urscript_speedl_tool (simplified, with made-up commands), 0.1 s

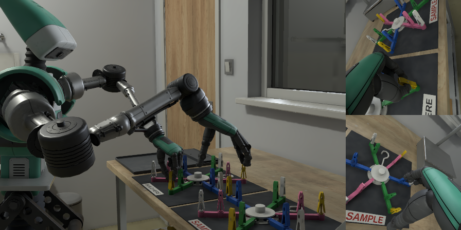R 122 254 1023, 0 100 0, 99 0 15, 96, tips 15 -12 123, 21 106 124, 4 106 125, -13 107 122, -28 104 102. L -14 375 1317, 5 100 -1, -83 5 56, 2, tips 15 -36 124, 16 -60 126, 7 -45 63, -10 -43 56, -22 -41 51. Base. Camera 441, 0 13 99, 100 2 0

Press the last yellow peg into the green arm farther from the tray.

right: speedl(in_tool([0.000, 0.000, 0.000, 0.00, 0.00, 0.00]), a=5)
right: rq_move(0)
right: set_thumb([0.000, 0.000, 0.000])
right: set_index([0.000, 0.000, 0.000])
right: set_middle([0.000, 0.000, 0.000])
right: set_ring([0.000, 0.000, 0.000])
right: set_little([0.000, 0.000, 0.000])
left: speedl(in_tool([-0.002, 0.006, -0.021, 0.00, 0.00, 0.00]), a=5)
left: rq_move(248)
left: set_thumb([0.000, 0.000, 0.000])
left: set_index([0.000, 0.000, 0.000])
left: set_middle([0.000, 0.000, 0.000])
left: set_ring([0.000, 0.000, 0.000])
left: set_little([0.000, 0.000, 0.000])
set_base([0.000, 0.000, 0.00])
